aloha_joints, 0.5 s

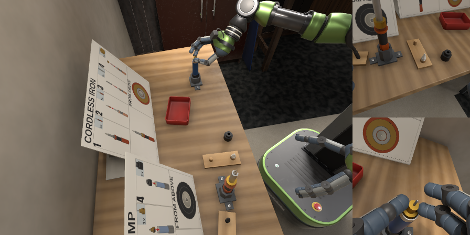R joints 60 -7 102 46 -80 16, 425 -569 147, 69 -51 -52, -31 -85 42, 12, tips 0 -11 144, 12 23 147, -12 14 143. L joints -17 -9 104 63 -81 35, 459 -58 167, 55 -61 -57, -75 -66 0, 126, tips 0 75 145, 12 -74 147, -12 -74 147. Torso joints 716. Camera 786 -54 682, -23 -50 -84, -84 53 -9
[-0.297, -0.158, 1.821, 1.092, -1.408, 0.604, 1.00, 0.000, 0.075, 0.145, 0.012, -0.074, 0.147, -0.012, -0.074, 0.147, 1.051, -0.115, 1.772, 0.805, -1.402, 0.287, 0.10, 0.000, -0.011, 0.144, 0.012, 0.023, 0.147, -0.012, 0.014, 0.143, 0.716]

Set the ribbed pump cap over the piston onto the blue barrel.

[-0.296, -0.158, 1.821, 1.092, -1.409, 0.604, 1.00, 0.000, 0.075, 0.145, 0.012, -0.074, 0.147, -0.012, -0.074, 0.147, 1.051, -0.115, 1.772, 0.805, -1.403, 0.287, 0.36, 0.000, -0.031, 0.145, 0.012, 0.033, 0.147, -0.012, 0.029, 0.146, 0.716]
